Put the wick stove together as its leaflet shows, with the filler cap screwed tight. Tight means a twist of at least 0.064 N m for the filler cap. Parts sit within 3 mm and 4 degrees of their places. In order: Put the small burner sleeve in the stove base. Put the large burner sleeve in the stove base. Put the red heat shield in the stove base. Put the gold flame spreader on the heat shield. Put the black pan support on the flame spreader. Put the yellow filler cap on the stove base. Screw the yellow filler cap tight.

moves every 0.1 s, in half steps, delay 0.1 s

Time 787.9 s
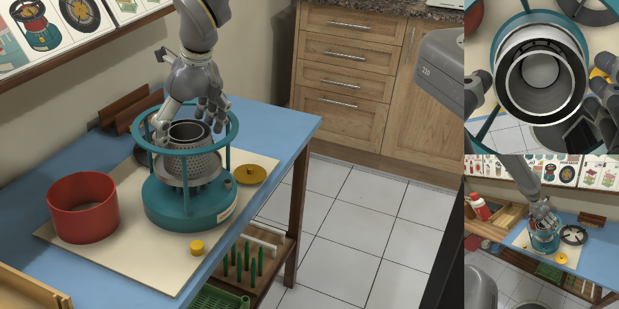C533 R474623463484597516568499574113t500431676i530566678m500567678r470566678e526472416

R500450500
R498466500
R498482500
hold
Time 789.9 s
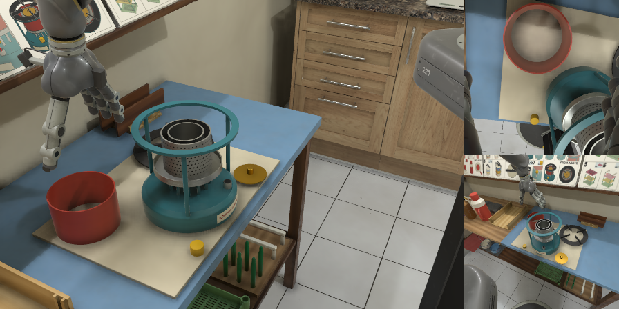C533 R423618442491599508532495595152t500407676i530591678m500591678r470591678e509499407

R499576494496488498500
R502580502494488497500
R493566511494490497500
R482548519494490495500
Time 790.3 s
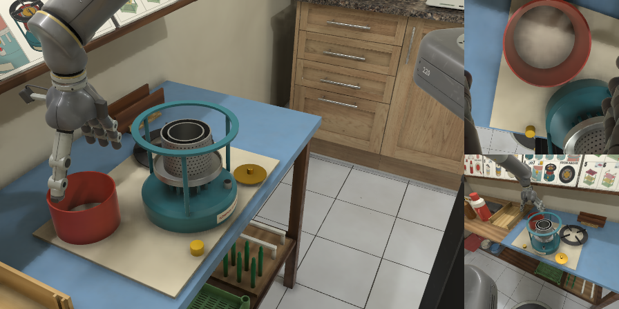C533 R422635442494600504523498597152t500407676i530591678m500591678r470591678e505512412

R478530522494492495500
R478520520496494496500
R485508511
hold
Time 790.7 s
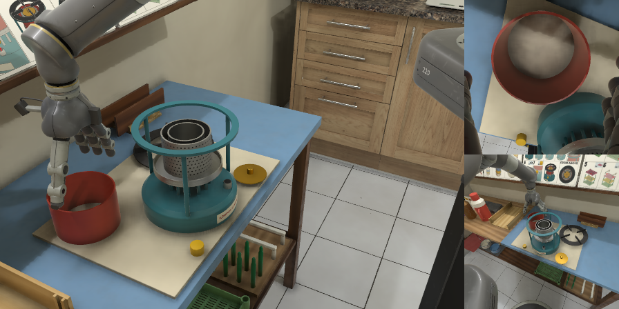C533 R418640446497600501518500598152t500407676i530591678m500591678r470591678e503524419

hold
hold
R500520500498500500500t500504500i500496500m500496500r500496500
R500538498t500504501i500498500m500498500r500498500
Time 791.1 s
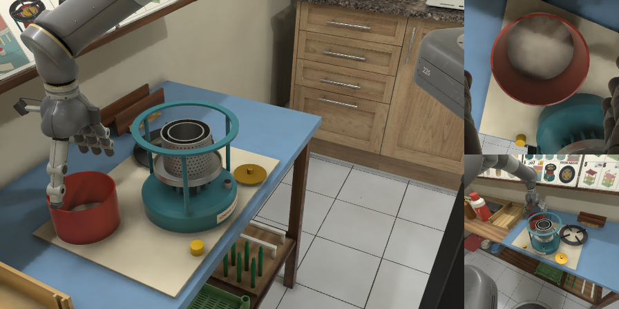C533 R418641446497600500518500598152t500408676i530590679m500590679r470590679e503525419

R500546500t500503500i500497500m500497500r500497500
R498542500t500503501
R500534500500502502500t500507502i500497501m500497501r500497501
R500524500t500501500i500501500m500501500r500501500
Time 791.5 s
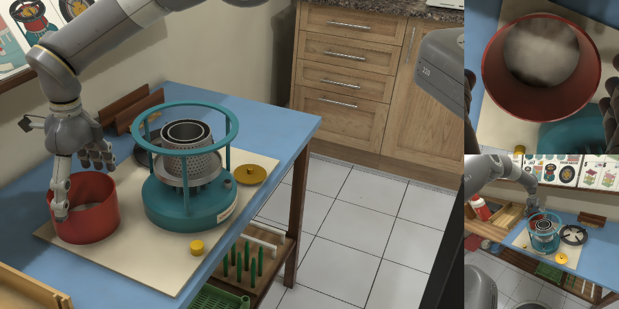C533 R418650445497600500519501598151t500413677i530586679m500587679r470587679e503533421

R500514500t500505502i500498501m500498501r500498501
Rt500498499i500501499m500501499r500501499
Rt500503501i500498500m500498500r500498500
Rt500506502i500497501m500497501r500497501
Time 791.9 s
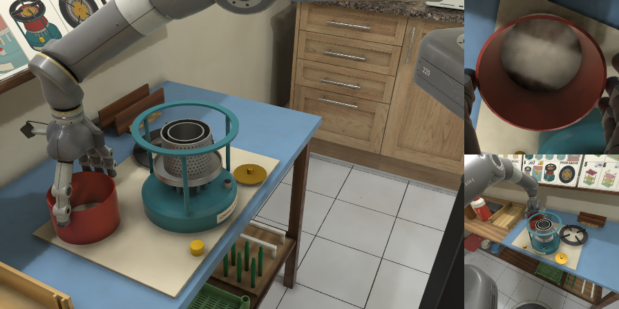C533 R418652445496600500519501598148t500415678i530586679m500586679r470586679e503535421

Rt500500498i500498499m500498499r500498499
Rt500500498i500497499m500497499r500497499
Rt500494498
Ri500496499m500497499r500497499
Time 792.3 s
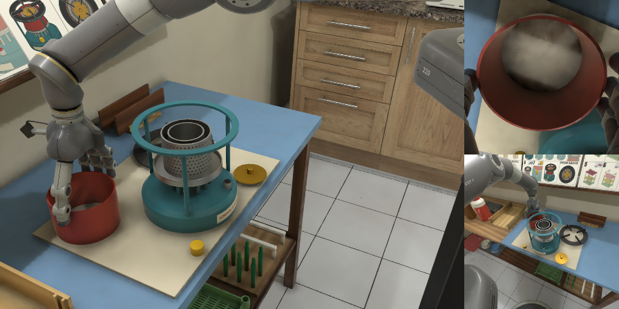C533 R418652445496600500519501598145t500414676i530582678m500582678r470582678e503535421

Ri500496500m500496500r500496500
Ri500495500m500495500r500495500
Ri500495500m500495500r500495500
Ri500495500m500501500r500495500
Ri500495500m500501500r500495500
Ri500495500r500495500
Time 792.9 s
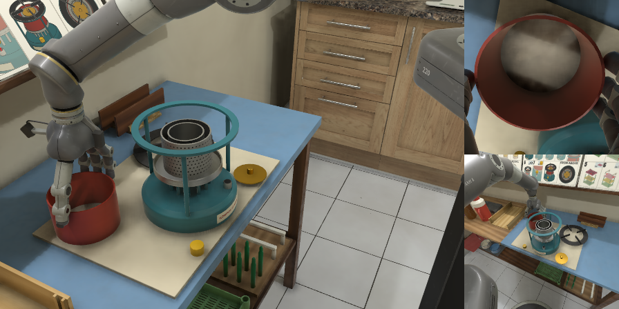C533 R418652445496600500519501598144t500411676i530574678m500578678r470575678e503535421

Ri500495500r500495500
Ri500499500r500495500
Rr500495500
Rt500502500i500499500m500499500r500499500
